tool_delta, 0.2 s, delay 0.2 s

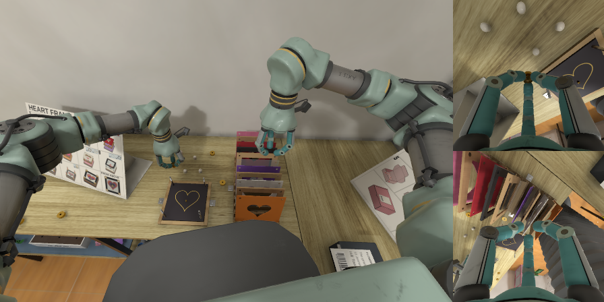R 130 405 348, 0 99 -10, -3 -10 -99, 19, tips 0 -18 146, 15 9 147, -15 9 147. L -212 588 432, 0 100 1, 96 0 -28, 12, tips 0 13 146, 12 -7 146, -12 -7 146. Base. Camera 669, 0 77 64, 100 0 0

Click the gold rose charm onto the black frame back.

R477485561501500500501t500500500i500500500m500500500 L419569476499499566489t500487494i484509490m516510490 B500500500
